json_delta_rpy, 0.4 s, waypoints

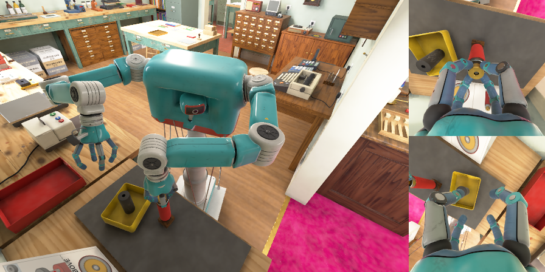R 488 -160 1120, 38 10 -92, -45 -85 -28, 62, tips 0 -38 123, 37 0 123, 0 38 124, -38 0 123. L 494 58 1043, -2 -1 -100, -60 80 0, 22, tips 0 17 123, 18 0 123, 0 -18 123, -17 0 123. Base. Camera 763 259 1595, -72 -20 -67, -31 95 5

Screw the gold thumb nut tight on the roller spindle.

{"right": {"position": {"x": -0.1, "y": 0.8, "z": 0.3}, "thumb": {"thumb_x": 0.0, "thumb_y": 0.2, "thumb_z": 0.0}, "index": {"index_x": 0.3, "index_y": 0.0, "index_z": 0.6}, "middle": {"middle_x": 0.0, "middle_y": 0.1, "middle_z": -0.1}, "ring": {"ring_x": -0.5, "ring_y": 0.0, "ring_z": -0.1}}, "left": {"position": {"x": -0.4, "y": -0.7, "z": 1.0}, "rotation": {"roll": 0.0, "pitch": 0.1, "yaw": 1.3}, "grip": 0.07, "thumb": {"thumb_x": 0.0, "thumb_y": 0.1, "thumb_z": 0.1}, "index": {"index_x": 0.1, "index_y": 0.0, "index_z": 0.1}, "middle": {"middle_x": 0.0, "middle_y": -0.1, "middle_z": 0.1}, "ring": {"ring_x": -0.2, "ring_y": 0.0, "ring_z": 0.2}}, "base": {"forward": -0.3, "left": -0.1, "turn_left": 0.1}}
